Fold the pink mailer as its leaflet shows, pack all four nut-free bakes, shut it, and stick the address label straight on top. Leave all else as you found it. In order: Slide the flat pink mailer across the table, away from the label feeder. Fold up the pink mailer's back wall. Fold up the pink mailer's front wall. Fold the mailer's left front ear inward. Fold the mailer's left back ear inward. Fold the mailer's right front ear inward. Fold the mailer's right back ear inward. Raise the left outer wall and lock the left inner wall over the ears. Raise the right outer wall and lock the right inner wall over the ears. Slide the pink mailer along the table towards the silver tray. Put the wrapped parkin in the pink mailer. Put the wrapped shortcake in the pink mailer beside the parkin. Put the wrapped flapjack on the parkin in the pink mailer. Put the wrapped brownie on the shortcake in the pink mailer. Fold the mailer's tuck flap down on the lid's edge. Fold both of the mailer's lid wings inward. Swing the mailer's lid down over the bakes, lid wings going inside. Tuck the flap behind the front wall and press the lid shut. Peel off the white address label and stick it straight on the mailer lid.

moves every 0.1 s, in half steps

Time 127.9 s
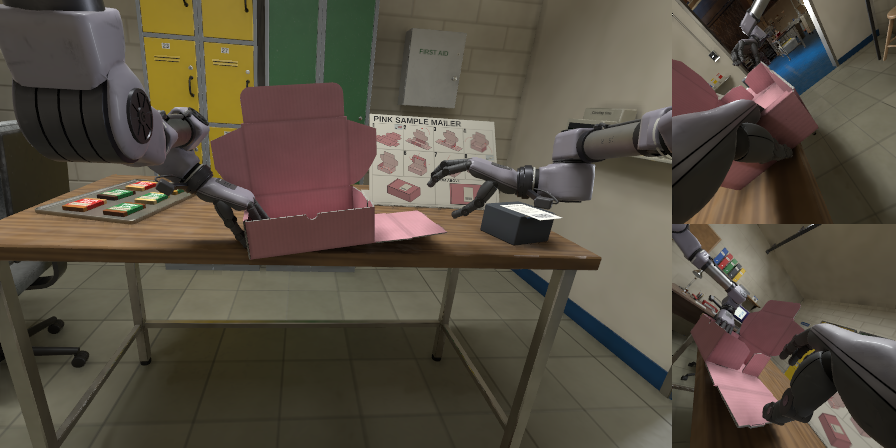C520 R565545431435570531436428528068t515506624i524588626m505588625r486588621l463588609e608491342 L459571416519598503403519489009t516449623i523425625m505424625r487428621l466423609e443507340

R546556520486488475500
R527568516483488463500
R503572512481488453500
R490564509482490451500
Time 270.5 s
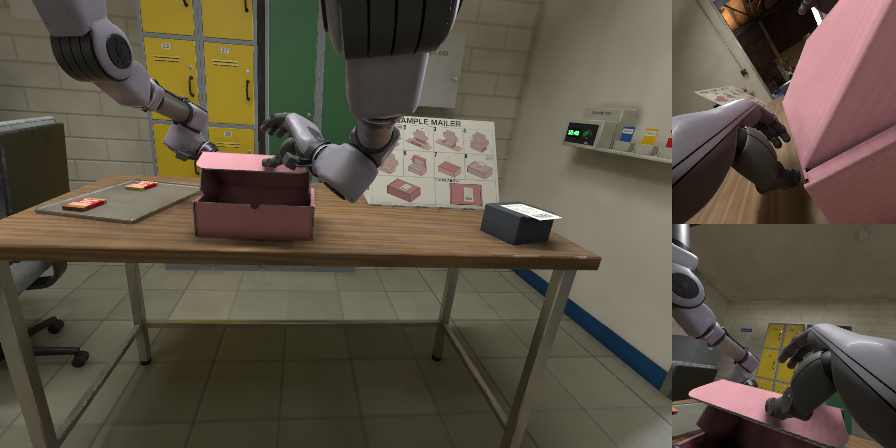C520 R469524428427539557496415553052t515513624i523580626m505580625r486580621l465581610e511480324 L448563474542590489409542492040t515481624i523426626m505426625r487426622l466425610e399487413

R488518501t500505500i500495500m500495500r500495500l501496500 L499500488
R491518504i500498500m500499500l501496500 L500500492
R493520506t501515498i499492499m500496499 L498500492
R496520507t502526494i499486497m500493498 L499500496
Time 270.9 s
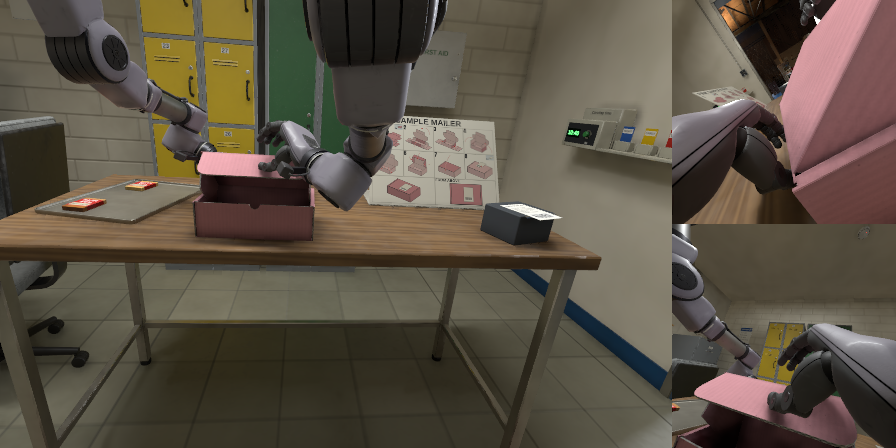C520 R468527428427539557496415553036t516524624i523573625m505576625r487577621l466576610e508481327 L448562472542590489409542493040t515481624i523426626m505426625r487426622l466425610e399488411

R498520507t502525493i499486497m500491498
R498518509t499489502i501506501m500501501
R500518510
R500518510
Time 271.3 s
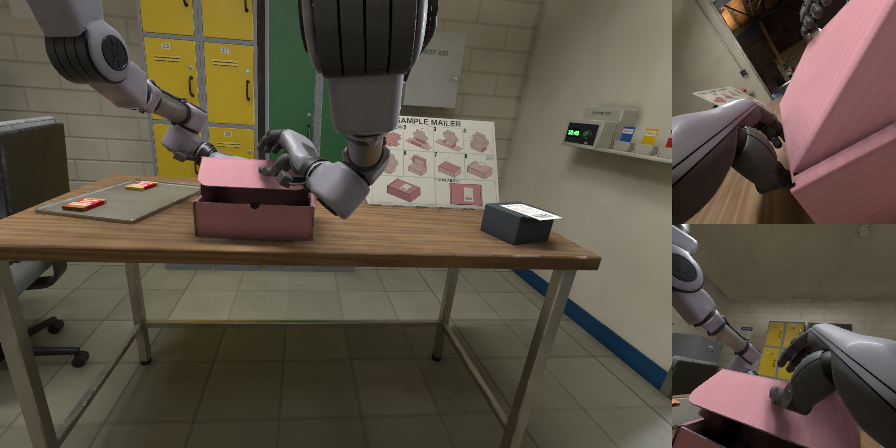C520 R468531430427539557496415553036t516524624i523574625m505575625r487577621l466576610e507483330 L448563472542590489409542492040t515481624i523426626m505426625r487426622l466425610e399488410

R499518513t499488501
R497516515t499492500m500501500
R497514515t498494500
R497512515
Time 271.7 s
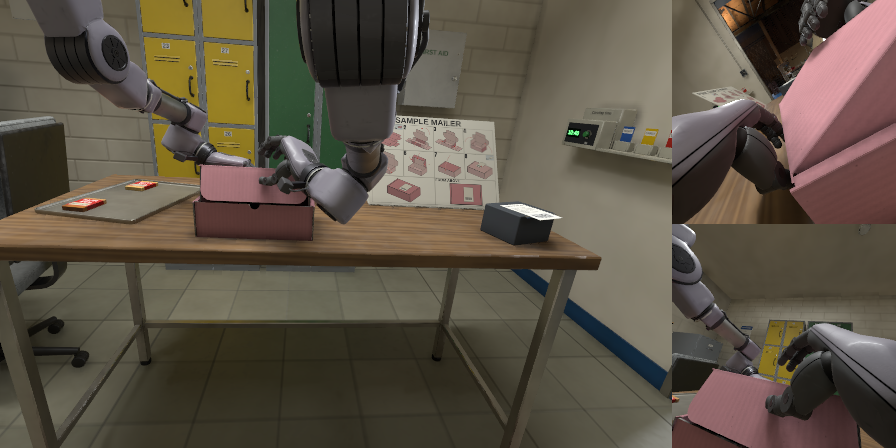C520 R467534433427539556496415553046t516514624i523576625m505576625r487577621l466576610e507485334 L448563472542590489409542492040t515481624i523426625m505426625r487426622l466425610e399488410

R499512515
R499512515t498500500
R499510515t498501500
R498508511t497502500
